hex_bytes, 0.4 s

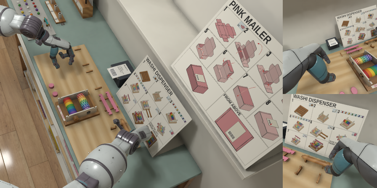R 175 1314 747, -16 94 30, 89 0 46, 19, tips 22 31 153, 23 86 155, 9 54 93. L -210 1235 1103, 15 95 -27, -88 0 -48, 29, tips 22 -24 154, 22 -92 155, 9 -54 92. Base. Camera 1388, 12 79 61, 99 -16 0

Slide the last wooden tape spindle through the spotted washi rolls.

78E81A9517F97E87E0D67800800800800800800800800800800800800800800800C23800800800800800800800800800800800800
